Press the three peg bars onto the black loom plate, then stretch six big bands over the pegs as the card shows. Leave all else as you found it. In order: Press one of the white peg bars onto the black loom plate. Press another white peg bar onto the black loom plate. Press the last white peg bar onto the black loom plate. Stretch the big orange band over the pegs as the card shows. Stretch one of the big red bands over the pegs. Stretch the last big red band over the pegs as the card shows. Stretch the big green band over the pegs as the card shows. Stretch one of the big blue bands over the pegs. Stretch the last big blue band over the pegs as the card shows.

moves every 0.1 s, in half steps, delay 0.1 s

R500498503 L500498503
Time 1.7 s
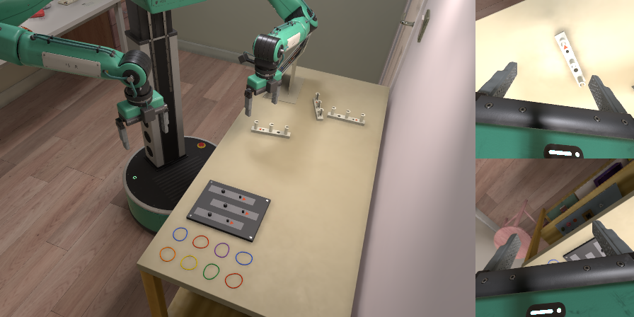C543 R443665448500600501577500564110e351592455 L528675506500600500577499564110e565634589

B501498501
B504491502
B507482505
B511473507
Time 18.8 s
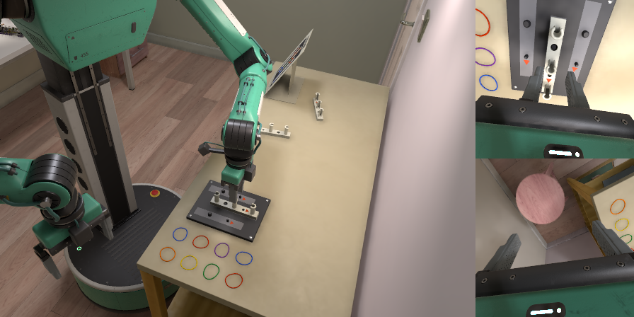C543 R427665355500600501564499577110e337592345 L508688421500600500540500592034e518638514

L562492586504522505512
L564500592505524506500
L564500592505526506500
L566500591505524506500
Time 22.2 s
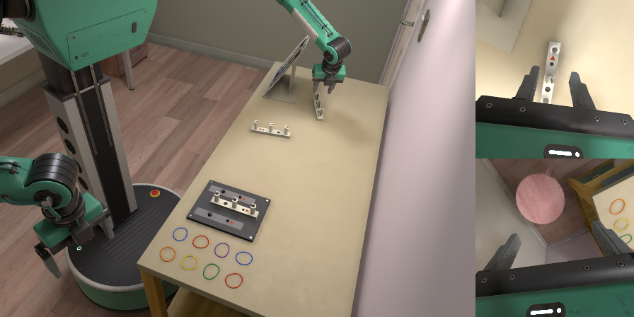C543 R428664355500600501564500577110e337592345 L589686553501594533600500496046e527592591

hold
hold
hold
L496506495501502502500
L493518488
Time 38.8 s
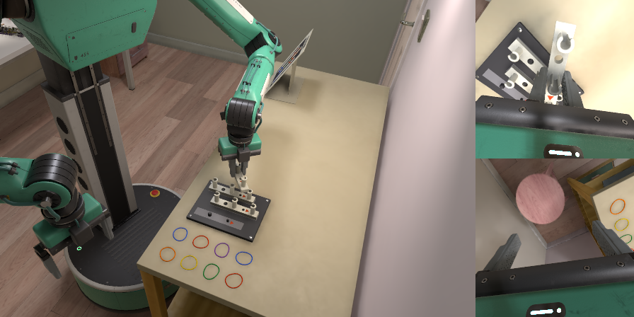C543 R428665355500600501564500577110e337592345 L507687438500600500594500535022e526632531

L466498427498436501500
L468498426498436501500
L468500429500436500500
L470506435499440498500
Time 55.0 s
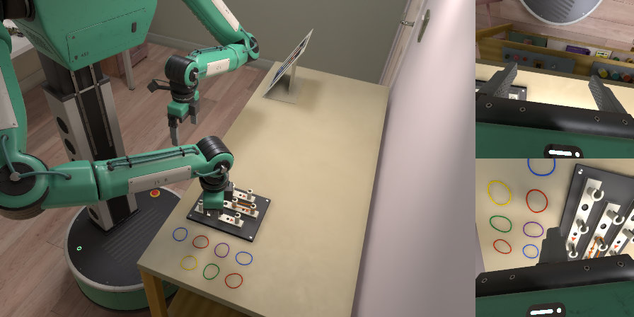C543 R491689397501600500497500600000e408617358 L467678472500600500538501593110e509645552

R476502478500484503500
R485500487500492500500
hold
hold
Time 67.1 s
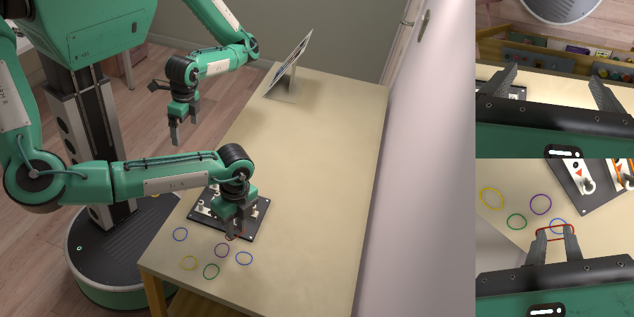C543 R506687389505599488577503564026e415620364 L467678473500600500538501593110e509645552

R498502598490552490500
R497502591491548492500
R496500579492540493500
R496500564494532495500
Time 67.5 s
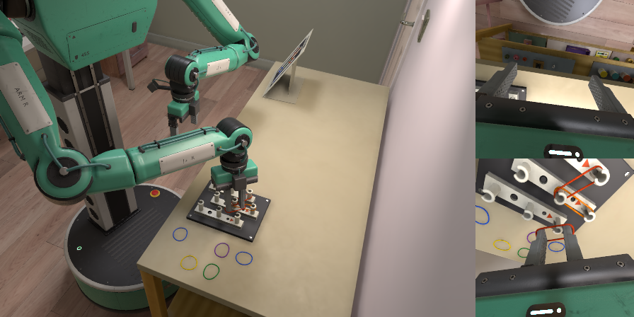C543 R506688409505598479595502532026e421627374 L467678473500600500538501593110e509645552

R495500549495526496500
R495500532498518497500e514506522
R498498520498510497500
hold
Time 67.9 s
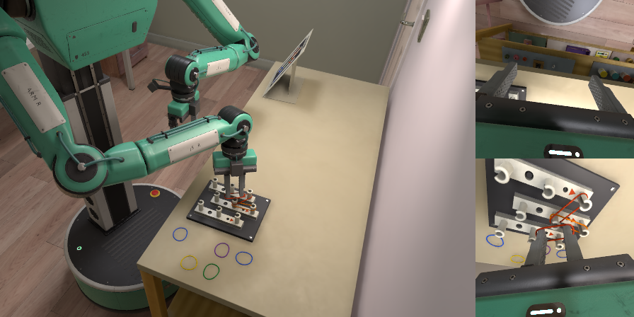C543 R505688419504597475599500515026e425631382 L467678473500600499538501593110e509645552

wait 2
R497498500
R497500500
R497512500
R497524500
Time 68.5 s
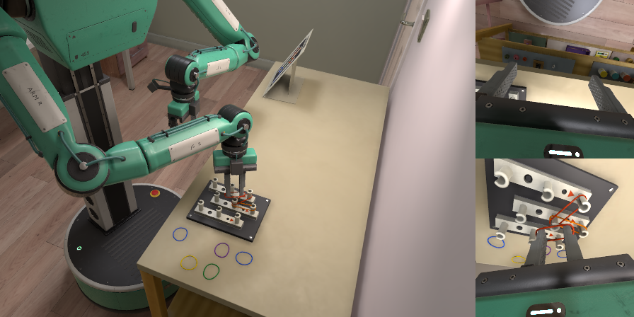C543 R505688420504597474599500514026e425631383 L467678473500600500538501593110e509645552

R498530497
R498528491
R501518484
R501504479
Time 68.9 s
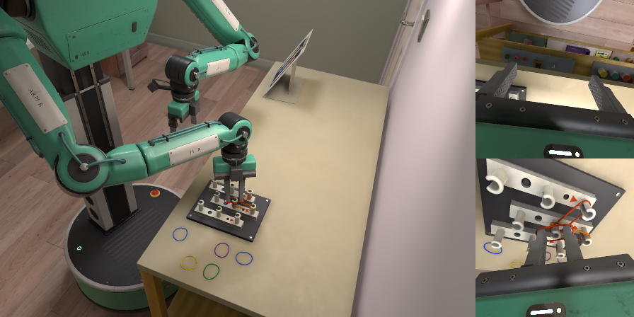C543 R505694419504597474599500514026e424633384 L467678473500600500538501593110e509645552

R502490473
R501484469
R501482469
R502484470
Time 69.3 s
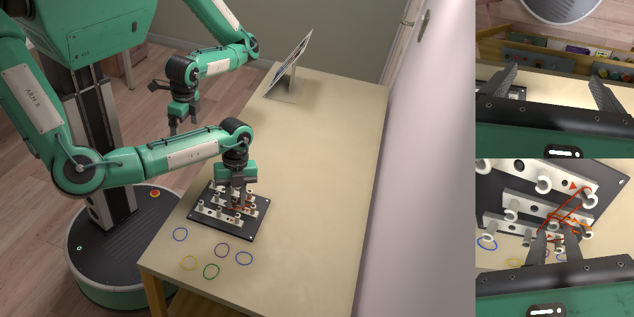C543 R506694413504597474599500514025e423632382 L467678473500600499538501593110e509645552

R503492462
R506502455501502502500
R504514466514502502500e493494485
R501524484527500502500
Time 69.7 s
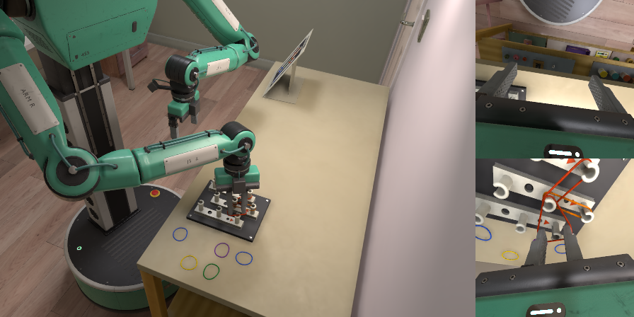C543 R507693406503597475599500514025e422630379 L467678473500600499538501593110e509645552

R498526494532500505500
R494524499531500504500
R496516508520500502500
R493508518
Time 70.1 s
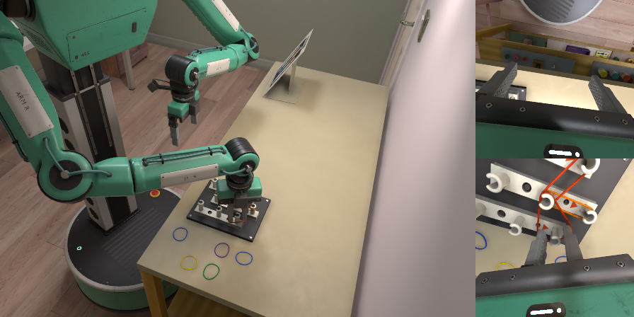C543 R507698406501600497599500514025e419632378 L467678473500600499538501593110e509645552

R494502522
R493500521497500500490
R495500514499500498490
R497500510500500500490
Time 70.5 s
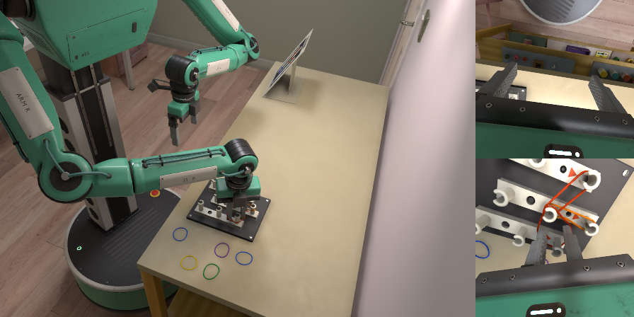C543 R507699410500600500599500514025e419633379 L467678473500600500538501593110e510645552

R496498505
R496494505500500500490
hold
R498498501500500500497
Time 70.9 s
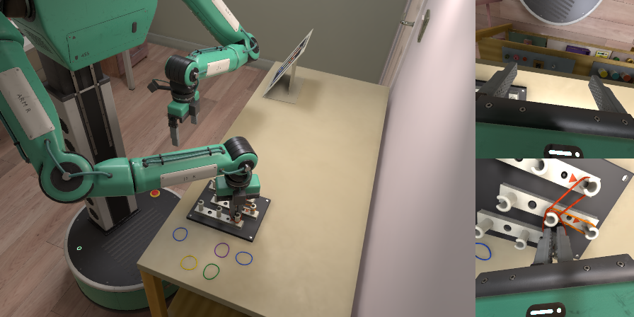C543 R506698411500600500599500514008e419633379 L467678472500600500538501593110e509645552

hold
R497498500500500500508
hold
hold
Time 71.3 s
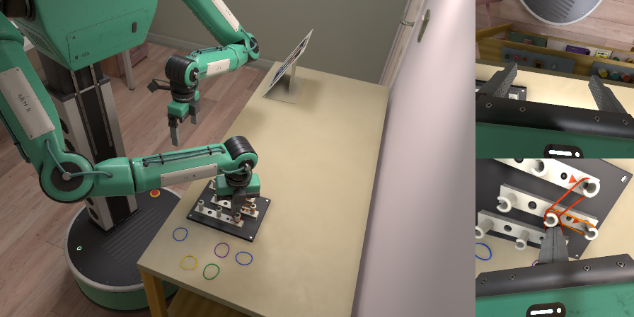C543 R506698411500600500599500514006e419633380 L467678473500600500538501593110e509645552

R498498501
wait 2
R498486501
R497472500
R496460498
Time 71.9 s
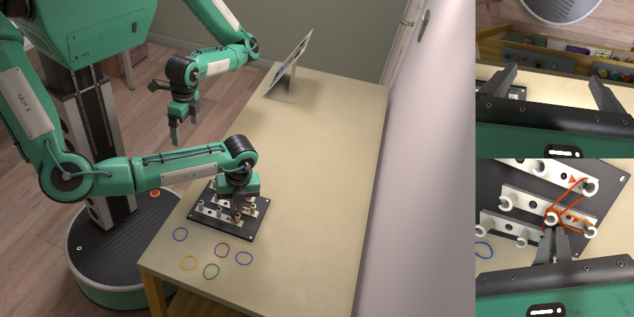C543 R507696411500600500599500514006e419633379 L467678473500600500538501593110e509645552

R495454494500498500500
R487460470500490500500e491476469
R476472440500480500494
R471488416500472500500
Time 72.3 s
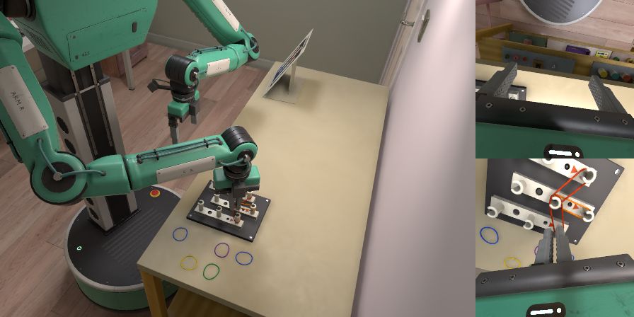C543 R505688407500600500598500519006e418630375 L467678473500600499538501593110e509645552

R467500409500470500500
R466506407500468500500
R468504411500470500500
R469504418500472500500e469476463
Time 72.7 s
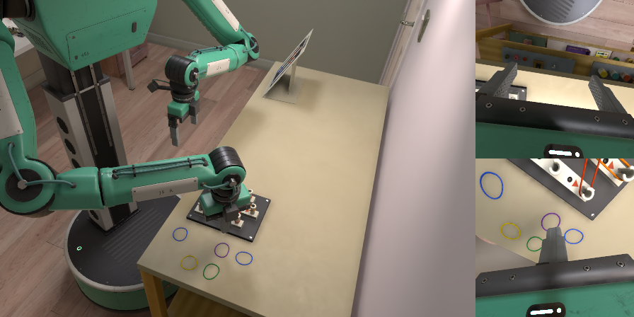C543 R498688387500600500591500541000e409625365 L467678472500600500538501593110e509645552

R473504430500476500500
R479502443500482500500
R484500457498486501500
R488500471498490501500
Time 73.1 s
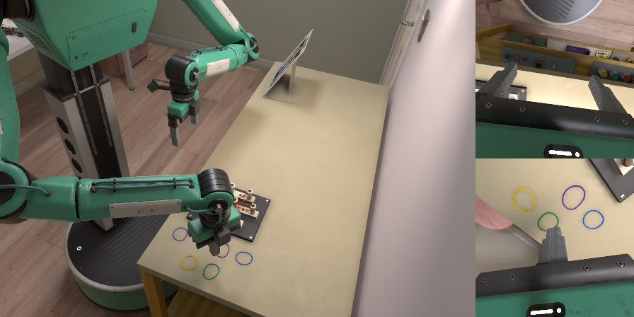C543 R493689373500600500583500555000e402621358 L467678472500600500538500593110e509645552

R492500483500494500500
R497498492
R499498498
hold
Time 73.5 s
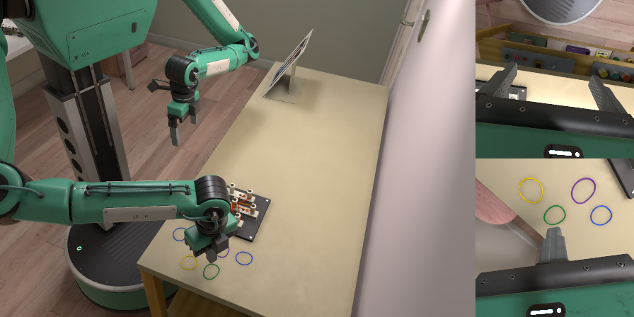C543 R492690369500600500581500559000e401620357 L467678472500600500538501593110e509645552

hold
hold
hold
R500498503
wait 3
R497510502
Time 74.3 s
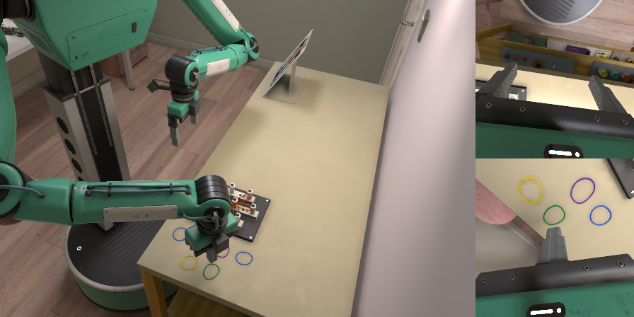C543 R492690370500600500581500559000e401620357 L467678472500600500538501593110e509645552

R497524502
R496542505
R496554505500498500500
R495554504
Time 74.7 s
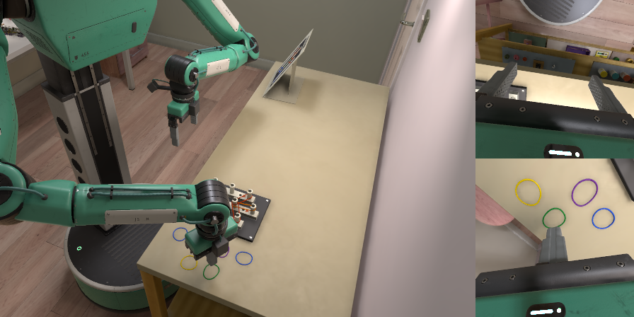C543 R492697370500600500581500559000e401624360 L467678472500600500538501593110e509645552

R496544501
R497530502499500498500
R498518501
R500506500
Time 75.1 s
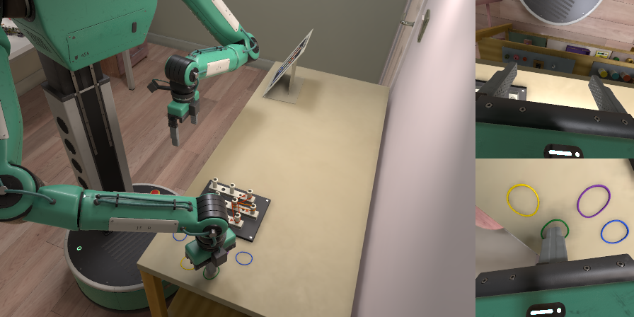C543 R491705370500600500580500559000e401626362 L467678472500600500538501593110e509645552

R500502500500500500526
hold
R496502498
hold
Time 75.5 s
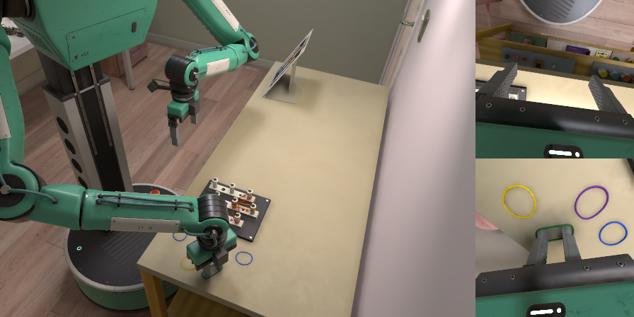C543 R492706371500600500580500559025e402627362 L467678473500600500538501593110e509645552

hold
hold
R493486498e501490492
R493466498e499482486
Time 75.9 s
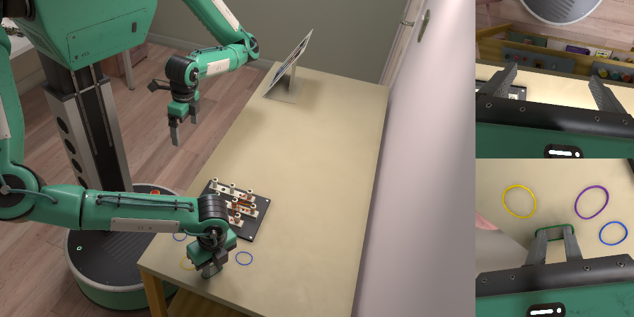C543 R492706371500600500580499559025e402627362 L467678473500600500538501593110e509645552

R498434501e498476481
R501420512501498502500e501474482
R511428540504488505500e522478493
R520450571506478508500
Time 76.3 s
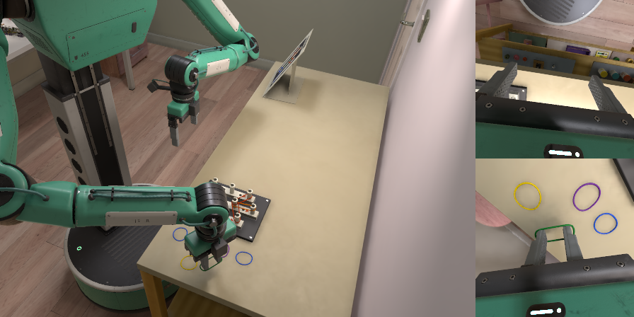C543 R492694371500600500580500560026e401622358 L467678472500600500538500593110e509645552

R528474595507470512500
R529494606508466514500
R529502606511464514500
R528502605511466514500
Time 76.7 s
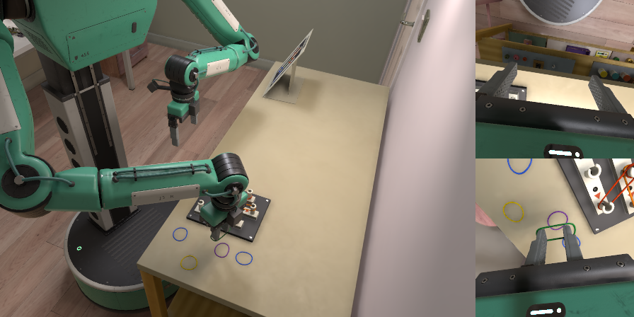C543 R497688389491600505566502575026e412621363 L467678472500600500538501593110e509645552

R526500596509470511500
R522500584507472509500e561496549
R517500568506476508500
R513500553505482506500
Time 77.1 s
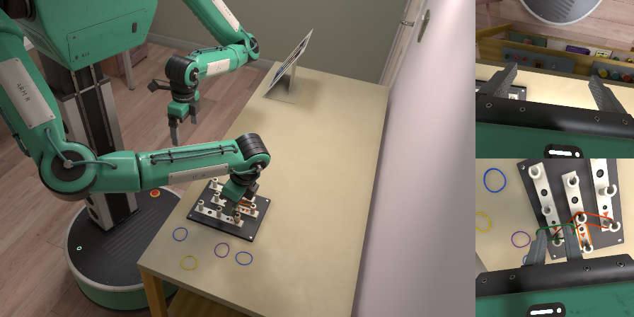C543 R503688410481598508546502589026e427622375 L467678473500600500538501593110e509645552

R508500537504488505500
R504498522504494502500
hold
hold
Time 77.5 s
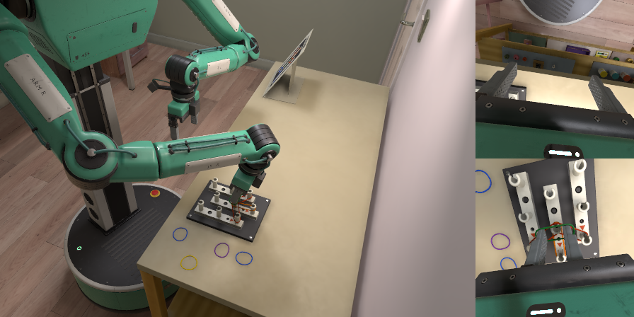C543 R506689419476597509537500593026e433622381 L467678473500600499538501593110e509645552

R497498500500500500500
hold
R498500501
R497510500
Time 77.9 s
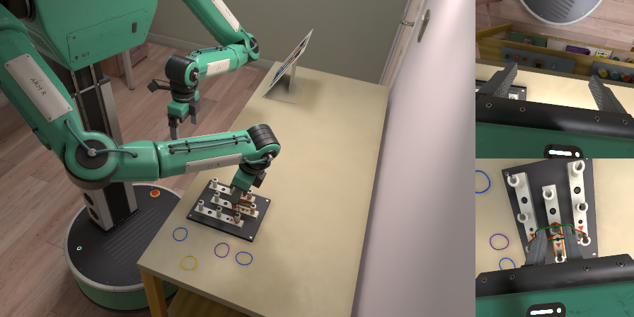C543 R506689419476597510537500593026e433622381 L467678473500600500538501593110e509645552

R497522500
R493526501
R490524503
R484514505
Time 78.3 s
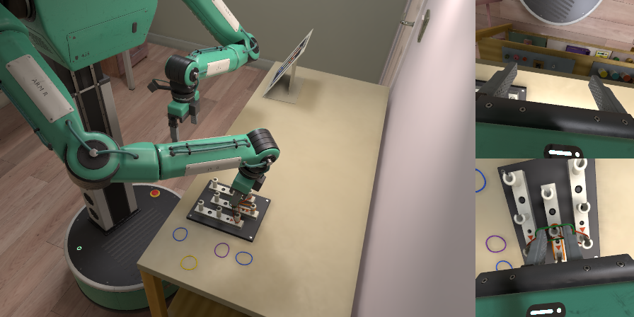C543 R506693419476597510537500593026e433623382 L467678473500600500538501593110e509645552

R478504507
R472494509
R470486511
R469484512
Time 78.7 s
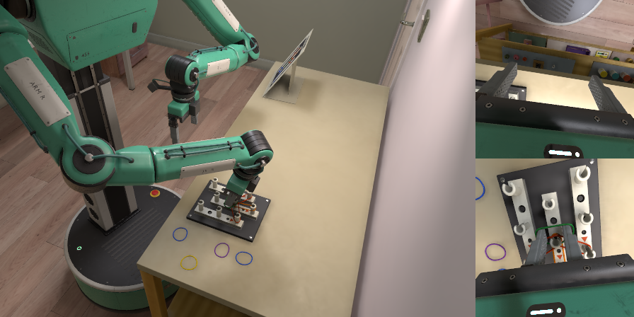C543 R502694420476597509537500593025e430625381 L467678473500600500538501593110e509645552

R469486512
R469492512
R469494512e486500488
R472500509
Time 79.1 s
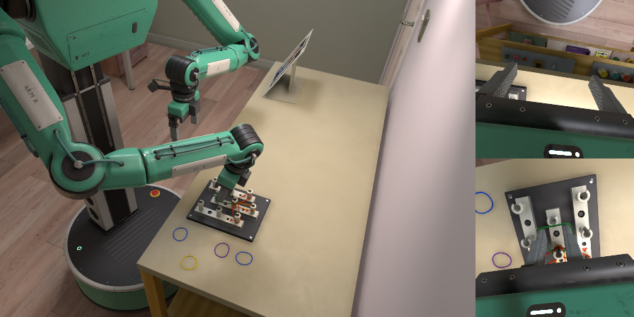C543 R496692423477597509537500593025e425627378 L467678473500600500538501593110e509645552

R476504508499500498500
R485516507496500488500
R490526503492500476500
R496528501489500470500
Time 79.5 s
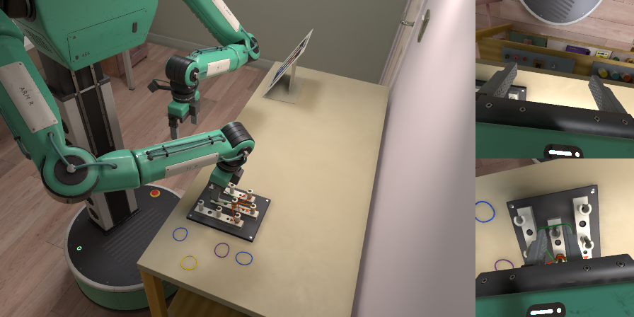C543 R493693424481598508537500593025e422627376 L467678473500600500538501593110e509645552

R500524500488500471500
R508516497492500481500
R515508493
R521502491
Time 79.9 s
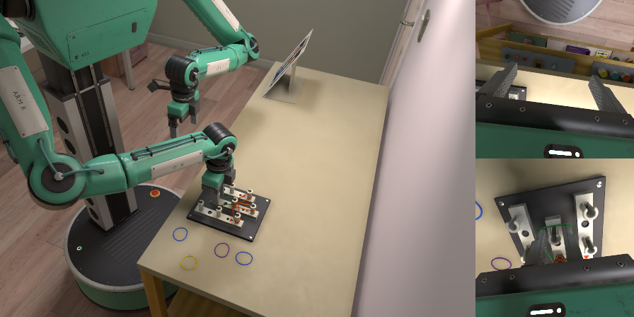C543 R494698424500600500538500593025e416630374 L467678473500600500538501593110e509645552

R519500492500500503490
R512500496501500502490
R508500497500500500492
R503496498
